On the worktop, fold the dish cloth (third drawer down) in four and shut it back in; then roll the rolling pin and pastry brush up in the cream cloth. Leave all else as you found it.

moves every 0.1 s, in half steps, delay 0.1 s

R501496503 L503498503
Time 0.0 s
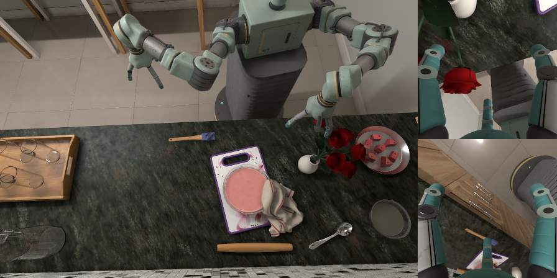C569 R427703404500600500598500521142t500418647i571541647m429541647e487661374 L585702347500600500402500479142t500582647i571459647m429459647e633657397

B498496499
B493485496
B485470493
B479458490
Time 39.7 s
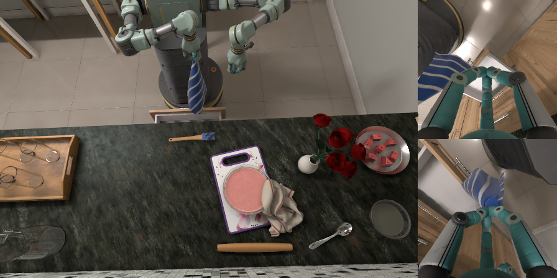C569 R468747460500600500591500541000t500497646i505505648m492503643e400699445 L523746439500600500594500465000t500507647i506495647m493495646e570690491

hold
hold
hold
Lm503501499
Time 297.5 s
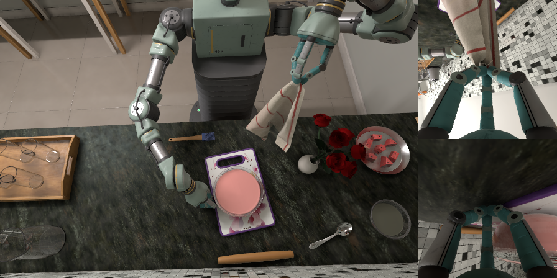C569 R491741274548582469582471549000t500493647i506503647m493504646e429693355 L551627342470567432595513471000t500508647i508496647m493495647e626628387

R526500515
Ri495500498
R512500507t500503498
hold
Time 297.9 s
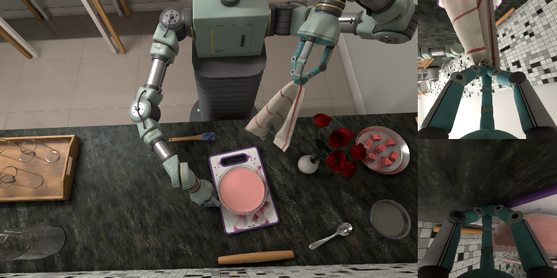C569 R495742275548582469582471549000t500492647i506503646m493503646e430693355 L551627342470567432595513471000t500508647i508496647m493495647e626628387

Ri496501498
hold
hold
Rt500503498
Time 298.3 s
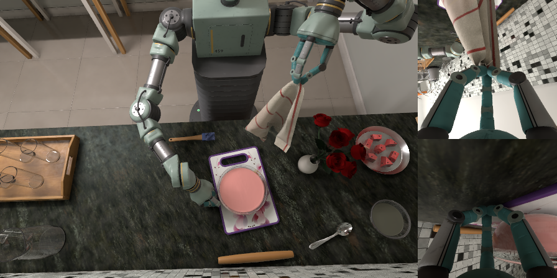C569 R495742275548582469582471549000t500492646i506502646m493503645e430693355 L551627342470567432595513471000t500508647i508496647m493495647e626628387

hold
hold
Ri496502499
hold
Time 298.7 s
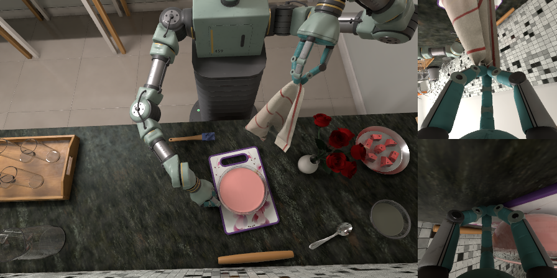C569 R495742275548582469582471549000t500491646i506502646m493502645e430693355 L551627342470567432595513471000t500508647i508496647m493495647e626628387

Rt500503498
hold
hold
hold
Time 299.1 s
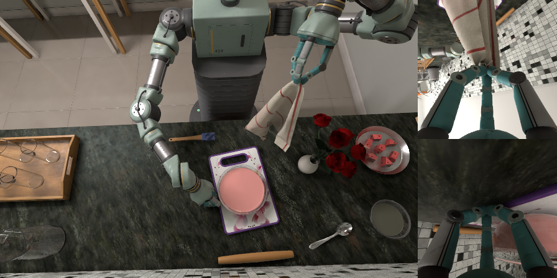C569 R495742275548582469582470549000t500491646i506502646m493502645e430693355 L551627342470567432595513471000t500508647i508496647m493495647e626628387

hold
hold
Ri496503499
hold
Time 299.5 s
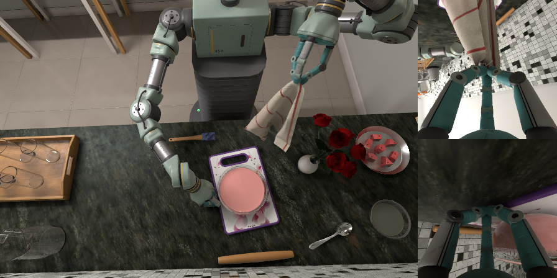C569 R495742275548582469582470549000t500491646i506502646m493502645e430693355 L551627342470567432595513471000t500508647i508496647m493495647e626628387

hold
Rt500503498i497503499m504501499
hold
hold
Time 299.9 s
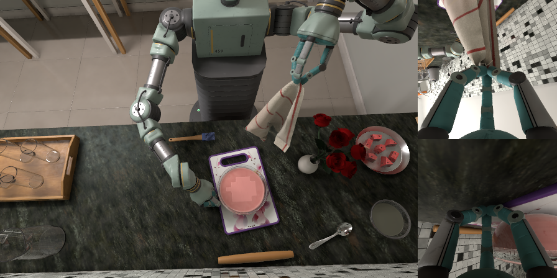C569 R495742275548582469582470549000t500491646i506502646m493502645e430693355 L551627342470567432595513471000t500508647i508496647m493495647e626628387

hold
R504496506t500502499i498504500m503501500 L501498503499502497500
R500494506t500493500i505508501m496505501 L501498503498506495500
R488488508t500481501i516514502m487511502 L501498503494512487500
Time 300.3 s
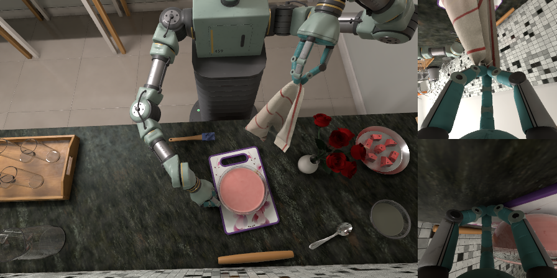C569 R495742275548582469582470549000t500491645i506502645m493502645e430693355 L551627342470567432595513471000t500508647i508496647m493495647e626628387

R477480508t500477501i521517502m483513502 L501496503492518482500
R464472509t500480501i520516502m485510501 L500496504489526474500
R457466511t500487501i515512501 L500496504486530471500
R454458518503500499500t500497500m496502500 L499498504485534466500
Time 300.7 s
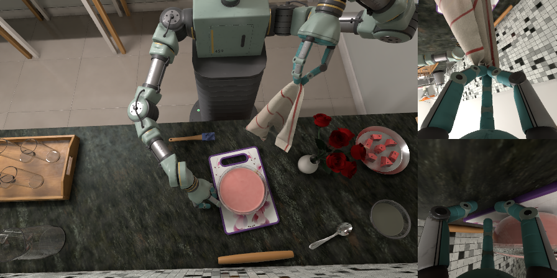C569 R492740276548582469582470550039t500469646i523514647m479514647e428692355 L552627342470567432593504463000t500508647i508496647m493495647e626627388

R457450526506500500500t500502500i501499500m499500500 L499498502485534466500
R462444536508498501500t500504500i497497500 L499498502486534464500
R467440545510498502500t500504500i496496500 L499498502486534464500
R469438550512496503500i497497500 L499498504486534464500
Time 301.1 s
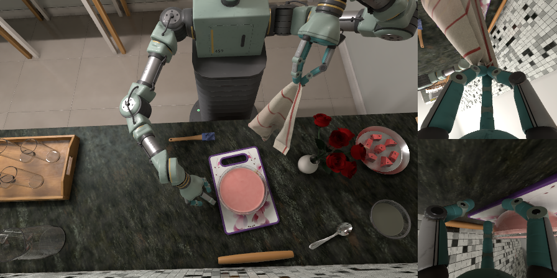C569 R486733279548583471582469549048t500467646i529518647m475515647e421688357 L552627342470567432584484448000t500508647i508496647m493495647e627627389

R469434552512496503500i498498500 L499496504486536464500
R470434553513496501500t500501500 L499496504485536466500
R470434553513496501500i499499500 L501496503485536466500
R476434555513498501500i499499500m500499500 L501498503485534466500
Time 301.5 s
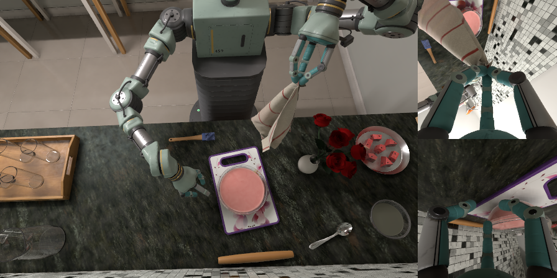C569 R481724287548585477581467549043t500470646i526516647m475515647e414682359 L552627342470568433568465435000t500508647i508496647m494495647e627626390

R483434560514498501500 L499498502484534464500
R496432565514498501500 L499498504484534464500
R506432571514496501500 L499498504486534464500
R517432576516496502500 L497498503486536464500
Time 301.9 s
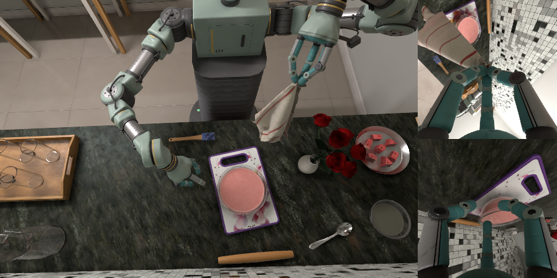C569 R478714295548586484581464547042t500471646i525515647m475514647e409676362 L552627342471568433547449428000t500508647i508496647m494495647e627625391

R527432579517498500500 L497496503485536466500
R532432582517498500500 L497496503485536466500
R532430582517498500500 L497496503485536466500
R532430582517498500500 L497498503486534464500
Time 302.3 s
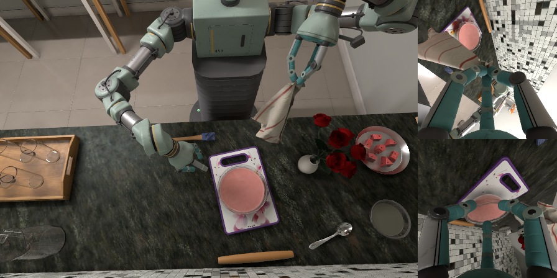C569 R481704307547588492580461545042t500471646i525515647m475514647e407670363 L551627342471568433522437426000t500508647i508496647m494495647e627624392

R533430580517498500500 L497498503487534467500
R531436575517498500500 L497498503487532469500
R527444567514498501500 L497498503490528472500
R521456551511498500500 L499498502492522477500
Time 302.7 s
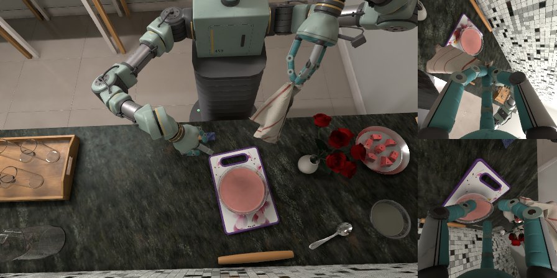C569 R486693319547588500580457542042t500471646i525515647m475514647e408665363 L551627342471569434496430429000t500508647i508496647m494495647e626622393

R515468538508498501500 L499496502493516484500
R508480523
hold
L499498504
